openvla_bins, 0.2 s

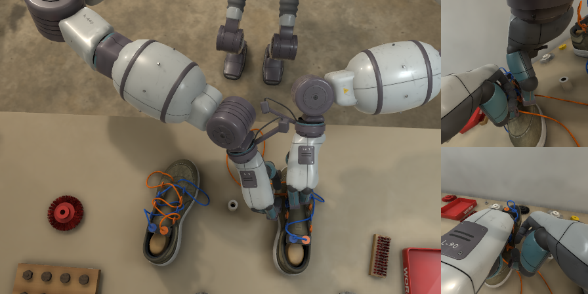R 138 113 947, 48 23 85, -9 97 -21, 4, tips 24 41 133, 27 76 135, 9 55 93. L 177 116 943, 5 61 79, 6 -79 61, 0, tips 23 -49 133, 28 -65 136, 9 -56 79. Base. Camera 1023, -1 -27 -96

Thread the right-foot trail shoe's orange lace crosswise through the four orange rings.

118 126 124 130 128 128 9 128 128 128 128 128 128 128 128 128 130 128 127 128 130 129 0 128 128 128 128 128 128 128 128 128 128 128 128
